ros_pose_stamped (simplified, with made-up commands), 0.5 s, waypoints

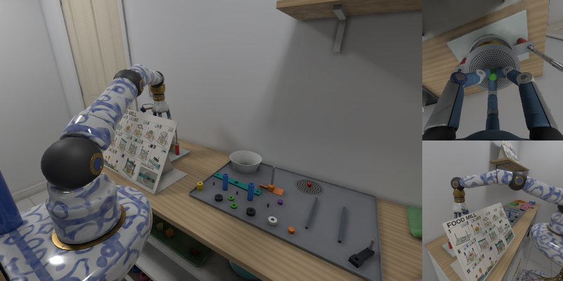R 619 340 151, 6 2 -100, 76 64 6, 10, tips 0 -13 146, 12 7 146, -10 6 145. Base. Camera -95 -467 504, 76 52 -38, 57 -82 0
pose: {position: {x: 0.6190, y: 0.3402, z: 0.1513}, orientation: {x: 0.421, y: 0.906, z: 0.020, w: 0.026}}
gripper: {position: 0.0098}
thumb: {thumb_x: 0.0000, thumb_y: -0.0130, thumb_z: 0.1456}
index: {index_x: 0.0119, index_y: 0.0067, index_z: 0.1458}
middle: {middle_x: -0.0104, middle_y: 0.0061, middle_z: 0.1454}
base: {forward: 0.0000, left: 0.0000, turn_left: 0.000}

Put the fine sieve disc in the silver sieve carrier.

pose: {position: {x: 0.6203, y: 0.3432, z: 0.1237}, orientation: {x: 0.421, y: 0.906, z: 0.024, w: 0.027}}
gripper: {position: 0.0000}
thumb: {thumb_x: 0.0000, thumb_y: 0.0020, thumb_z: 0.1374}
index: {index_x: -0.0072, index_y: -0.0060, index_z: 0.1328}
middle: {middle_x: 0.0075, middle_y: -0.0039, middle_z: 0.1343}
base: {forward: 0.0000, left: 0.0002, turn_left: 0.000}
